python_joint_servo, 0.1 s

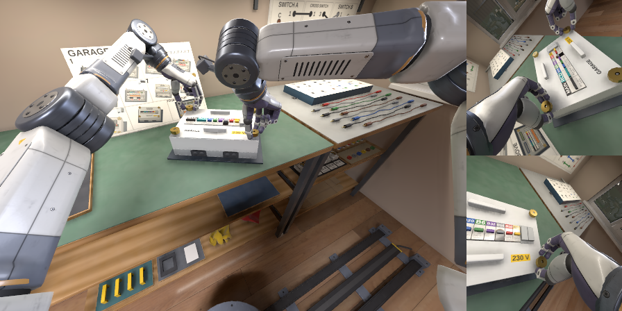R joints 127 21 -102 103 90 -102 115, 509 -77 97, 0 0 -100, 77 -64 0, 27, tips 15 25 125, 24 68 126, 6 68 125, -10 40 66, -21 38 59. L joints 102 13 -73 24 114 -98 -69, 685 138 97, -1 -1 -100, -1 100 -1, 27, tips 15 -26 125, 24 -68 126, 7 -68 125, -10 -40 66, -22 -40 59. Torso joints 466. Base. Head -2 41. Camera 134 -3 336, 75 -3 -66, -4 -100 0
right.servo_j([2.212, 0.370, -1.776, 1.806, 1.577, -1.780, 2.005])
right.gripper.move(0.027)
right.move_thumb(0.015, 0.025, 0.125)
right.move_index(0.024, 0.068, 0.126)
right.move_middle(0.006, 0.068, 0.125)
right.move_ring(-0.010, 0.040, 0.066)
right.move_little(-0.021, 0.038, 0.059)
left.servo_j([1.783, 0.223, -1.277, 0.417, 1.986, -1.715, -1.210])
left.gripper.move(0.027)
left.move_thumb(0.015, -0.026, 0.125)
left.move_index(0.024, -0.068, 0.126)
left.move_middle(0.007, -0.068, 0.125)
left.move_ring(-0.010, -0.040, 0.066)
left.move_little(-0.022, -0.040, 0.059)
torso.move(0.466)
base.move(0.000, 0.000, 0.000)
head.move(-0.036, 0.720)

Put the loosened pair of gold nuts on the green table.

right.gripper.move(0.026)
right.move_thumb(0.015, 0.028, 0.125)
right.move_index(0.024, 0.066, 0.126)
right.move_middle(0.006, 0.066, 0.125)
right.move_little(-0.021, 0.039, 0.058)
left.servo_j([1.783, 0.223, -1.278, 0.418, 1.985, -1.714, -1.209])
left.gripper.move(0.026)
left.move_thumb(0.015, -0.028, 0.125)
left.move_index(0.024, -0.065, 0.126)
left.move_middle(0.007, -0.066, 0.125)
left.move_little(-0.021, -0.040, 0.059)
